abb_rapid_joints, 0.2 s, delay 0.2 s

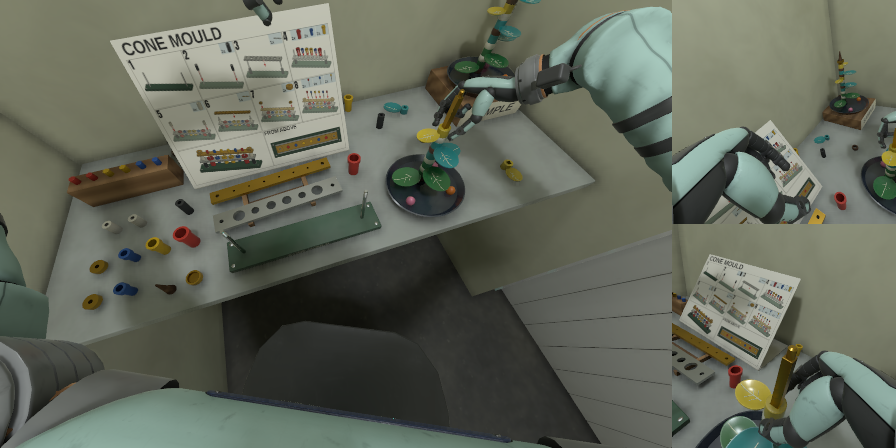R joints 66 61 -34 94 122 -77 38, 563 -149 163, -28 44 -85, 84 55 0, 19, tips 12 18 104, 13 61 106, 6 37 55. L joints 97 69 -36 113 121 -107 111, 498 122 362, 0 -42 -91, -100 0 0, 21, tips 12 -16 105, 13 -62 105, 6 -36 62. Torso joints 170. Base. Camera 181 9 465, 45 8 -89, 12 -99 -3
T_ROB_R: MoveAbsJ [66.2,61.0,-34.2,94.3,121.7,-77.1,38.4], vmax, fine, tool0;
T_ROB_R: g_MoveTo 19.0;
T_ROB_R: Set_thumb [12.4,17.6,104.4];
T_ROB_R: Set_index [12.6,61.3,105.6];
T_ROB_R: Set_middle [5.9,37.2,55.3];
T_ROB_L: MoveAbsJ [97.5,68.7,-35.8,112.7,120.7,-106.9,111.1], vmax, fine, tool0;
T_ROB_L: g_MoveTo 21.0;
T_ROB_L: Set_thumb [12.3,-15.8,104.6];
T_ROB_L: Set_index [13.0,-62.3,105.4];
T_ROB_L: Set_middle [5.6,-36.5,61.8];
Set_torso [170.3];
Set_base [0.0,0.0,0.0];

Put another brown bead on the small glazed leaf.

T_ROB_R: MoveAbsJ [67.5,62.1,-33.8,93.3,123.9,-78.8,38.4], vmax, fine, tool0;
T_ROB_R: g_MoveTo 20.3;
T_ROB_R: Set_thumb [12.5,16.6,104.4];
T_ROB_R: Set_index [12.6,62.2,105.6];
T_ROB_R: Set_middle [4.9,36.7,60.9];
T_ROB_L: MoveAbsJ [97.9,70.0,-34.8,110.2,123.1,-107.6,108.0], vmax, fine, tool0;
T_ROB_L: g_MoveTo 21.3;
T_ROB_L: Set_thumb [12.4,-15.6,104.6];
T_ROB_L: Set_index [13.0,-61.8,105.4];
T_ROB_L: Set_middle [5.6,-36.5,61.9];
Set_base [0.0,0.1,0.0];
